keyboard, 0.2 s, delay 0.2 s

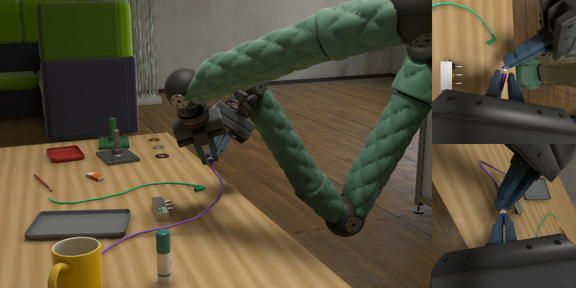R -14 385 1400, -46 68 -57, -83 -56 0, 6. L -22 381 1361, 23 86 46, 96 -28 4, 17. Camera 502, 0 25 97, 100 2 0

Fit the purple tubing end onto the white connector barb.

R> x6 L> f1 s4
